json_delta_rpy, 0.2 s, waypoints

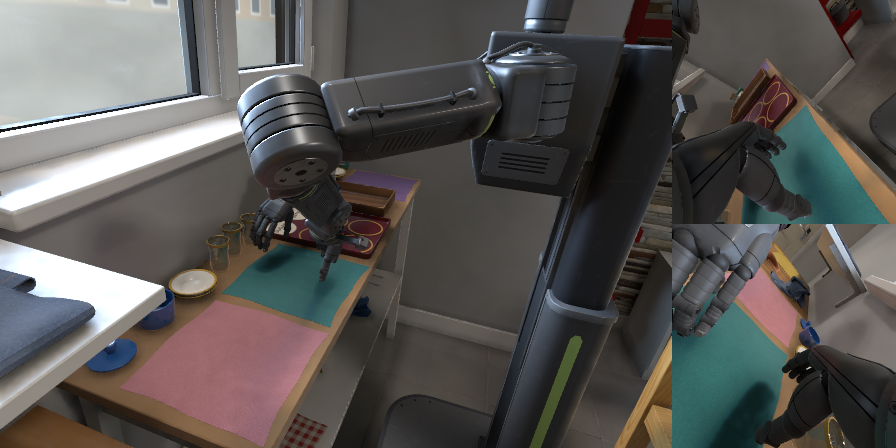R 516 45 70, 16 -1 -99, 18 98 2, 69, tips 13 -1 104, 17 81 105, 3 81 105, -10 81 102, -24 82 89. L 370 86 58, 17 1 -99, -8 100 0, 66, tips 13 -1 105, 17 -79 106, 3 -80 105, -10 -81 102, -23 -83 89. Base. Camera 125 792 514, 28 -86 -43, -94 -33 5

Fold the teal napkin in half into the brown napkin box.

{"right": {"position": {"x": -1.8, "y": 21.6, "z": -21.8}, "rotation": {"roll": -0.2, "pitch": -0.4, "yaw": 3.7}, "grip": 0.85, "thumb": {"thumb_x": -0.1, "thumb_y": -0.5, "thumb_z": -0.1}, "index": {"index_x": 0.0, "index_y": -0.4, "index_z": 0.0}, "middle": {"middle_x": 0.0, "middle_y": -0.6, "middle_z": 0.0}, "ring": {"ring_x": -0.1, "ring_y": 0.4, "ring_z": 0.0}, "little": {"little_x": -0.1, "little_y": 1.5, "little_z": -0.6}}, "left": {"position": {"x": -3.5, "y": -7.2, "z": -12.6}, "rotation": {"roll": 0.8, "pitch": -0.4, "yaw": -7.0}, "grip": 0.86, "thumb": {"thumb_x": 0.0, "thumb_y": 2.5, "thumb_z": -0.2}, "index": {"index_x": 0.0, "index_y": -1.1, "index_z": -0.2}, "middle": {"middle_x": 0.0, "middle_y": -1.0, "middle_z": 0.0}, "ring": {"ring_x": -0.1, "ring_y": -0.4, "ring_z": 0.1}, "little": {"little_x": 0.3, "little_y": 1.4, "little_z": 1.3}}, "base": {"forward": 0.1, "left": 0.4, "turn_left": 0.0}}
